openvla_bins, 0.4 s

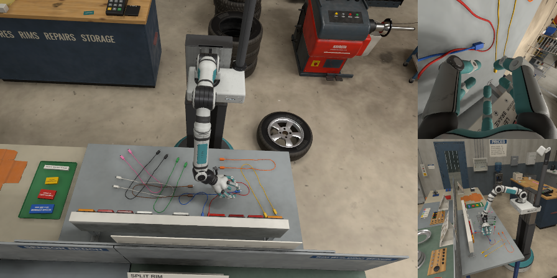R 132 287 1552, 71 46 54, 50 22 -84, 50, tips 0 -33 146, 31 -10 146, 20 27 146, -19 26 146, -32 -10 147. Base. Camera 2393, 4 -54 -84

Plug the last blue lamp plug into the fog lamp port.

143 130 137 130 103 98 81 128 128 128 128 128 128 128 128 128 128 128 128 128 128 128 128 128 128
